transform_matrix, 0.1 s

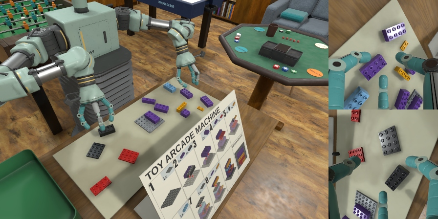R 463 -264 88, 49 -18 -85, -80 31 -52, 88, tips 0 -52 147, 45 26 147, -45 25 147. L 556 206 81, 54 -9 -84, 83 -13 55, 50, tips 0 33 147, 29 -17 146, -28 -16 146. Base. Camera 957 -500 656, -45 56 -69, 75 66 5
right matrix: -0.356 -0.798 0.487 0.463 -0.934 0.307 -0.180 -0.264 -0.006 -0.519 -0.855 0.088; gripper: 0.088; thumb: 0.000 -0.052 0.147; index: 0.045 0.026 0.147; middle: -0.045 0.025 0.147
left matrix: 0.160 0.827 0.540 0.556 0.987 -0.134 -0.087 0.206 0.000 0.547 -0.837 0.081; gripper: 0.050; thumb: 0.000 0.033 0.147; index: 0.029 -0.017 0.146; middle: -0.028 -0.016 0.146
base: 0.000 0.000 0.000

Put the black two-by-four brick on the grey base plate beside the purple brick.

right matrix: -0.356 -0.799 0.485 0.465 -0.934 0.307 -0.180 -0.257 -0.006 -0.518 -0.856 0.078; middle: -0.045 0.026 0.147
left matrix: 0.161 0.827 0.539 0.556 0.987 -0.135 -0.088 0.205 0.000 0.546 -0.838 0.081; index: 0.029 -0.017 0.147; middle: -0.029 -0.016 0.146
